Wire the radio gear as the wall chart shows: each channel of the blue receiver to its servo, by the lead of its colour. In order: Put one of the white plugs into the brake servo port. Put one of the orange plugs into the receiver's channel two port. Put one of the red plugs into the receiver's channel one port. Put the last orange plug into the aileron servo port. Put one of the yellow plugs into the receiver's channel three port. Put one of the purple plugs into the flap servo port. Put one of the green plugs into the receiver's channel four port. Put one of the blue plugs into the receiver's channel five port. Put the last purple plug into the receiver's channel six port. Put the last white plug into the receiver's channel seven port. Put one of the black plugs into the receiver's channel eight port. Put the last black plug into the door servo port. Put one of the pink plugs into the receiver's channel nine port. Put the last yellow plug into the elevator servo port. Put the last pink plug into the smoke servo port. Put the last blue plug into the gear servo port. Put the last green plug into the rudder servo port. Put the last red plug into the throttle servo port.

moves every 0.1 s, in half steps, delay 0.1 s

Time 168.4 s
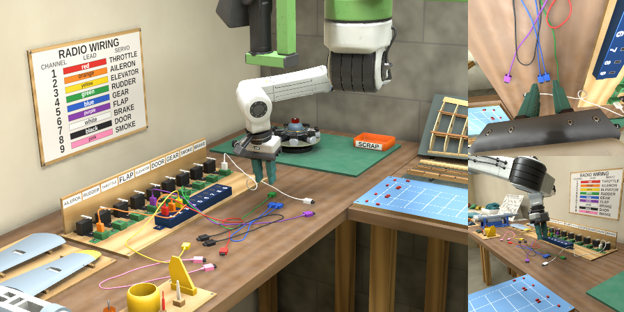C517 R518664710513596524412500548028e587590721

R509514497
R503504499
hold
hold
hold
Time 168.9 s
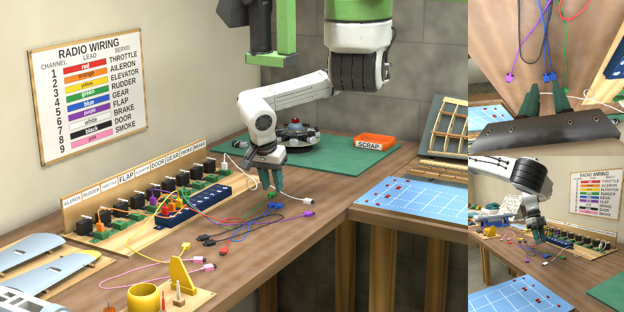C517 R521667709516594530412500547028e586591722

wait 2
R504506501507504498508
R508516500513506493500
R515528500518508489500
R518536503523512486500e446514506
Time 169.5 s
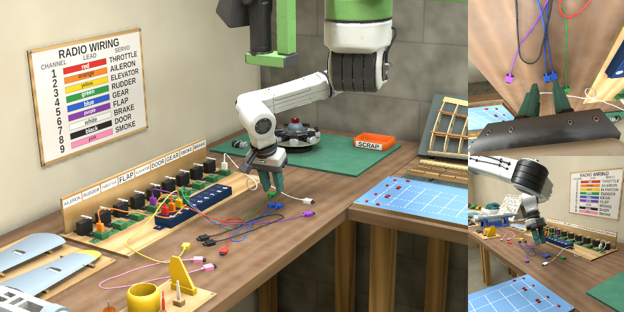C517 R522669709519592534413500549032e584592722

R514540502523510486500e434506509
R510538501518506489500e435500507
R506532500511504493500e451500504
R504526501506502495500e468500503
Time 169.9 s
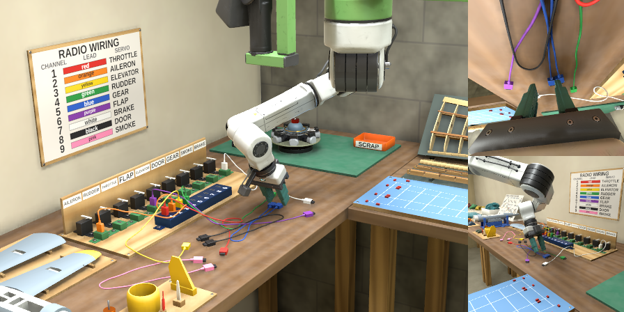C517 R525677709530584546416500555036e571594723

R502518501
R497510501
R495504503
R489502507
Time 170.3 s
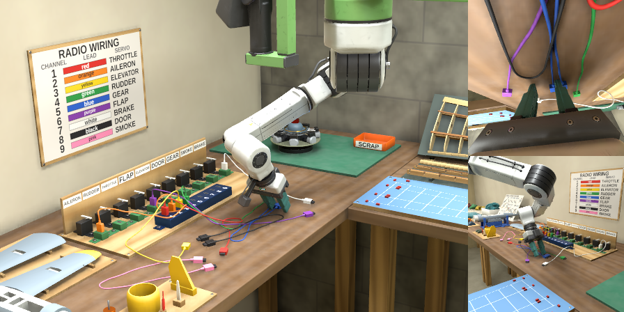C517 R525682710532582548417500555036e567595723

R484500512
R479500514
R481498513
R486498510500500500492
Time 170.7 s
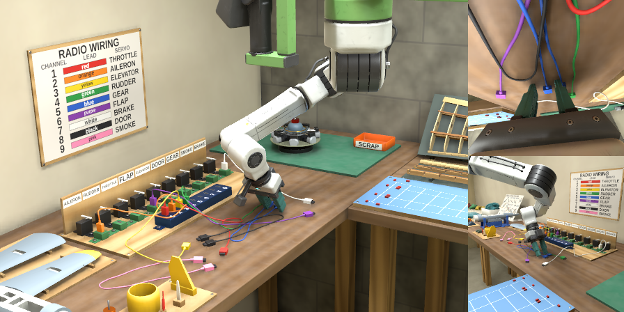C517 R522682712532582547417500555036e564594724

R499494502
R511488493
R511490493
hold
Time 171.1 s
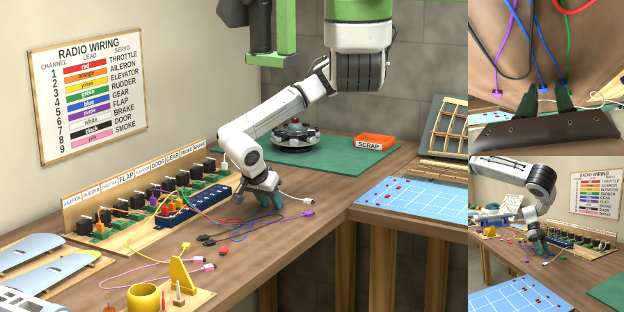C517 R521681713532582547417500555030e564593724

hold
hold
hold
R501502503
R505502506
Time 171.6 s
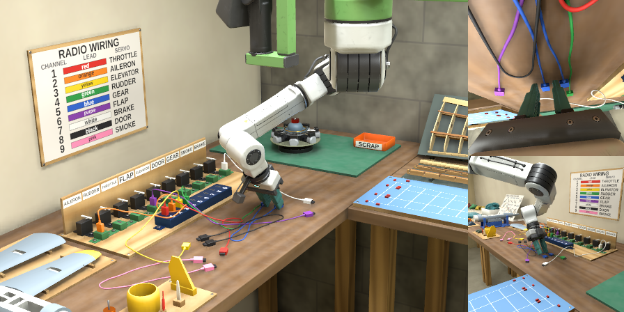C517 R522680712532582547417500555028e564593724

R510506509
R511508512
R510506509
R506504506
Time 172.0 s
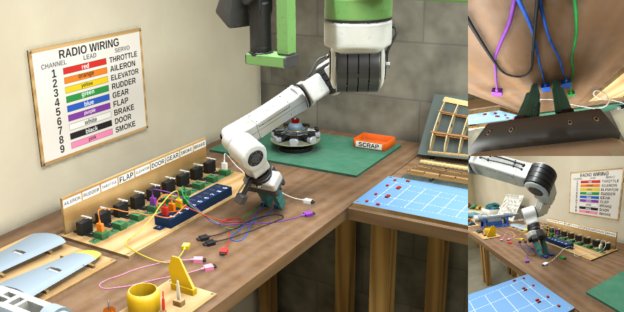C517 R523682714532582547417500555028e566593724

R503502503
hold
R502500501500500500472
hold
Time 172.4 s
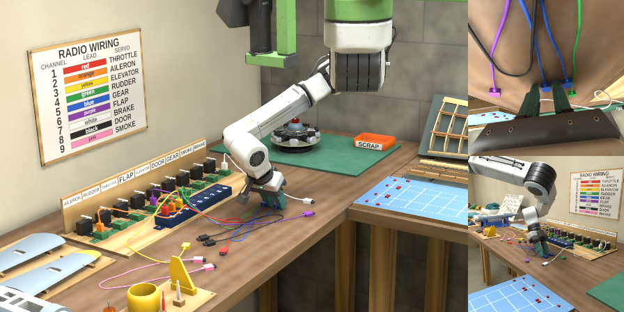C517 R524682715532582547417500555028e567593724

hold
R500500500
hold
hold
